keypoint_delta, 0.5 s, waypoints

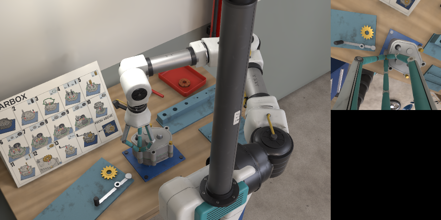R -76 1223 947, 0 100 0, 88 0 48, 5, tips 0 -8 199, 8 4 199, -8 5 200. Base. Camera 1342, 1 74 68, 100 -1 0

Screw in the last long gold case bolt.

R501500500508499527490499472t500507497i492496497m508492496 B500500500
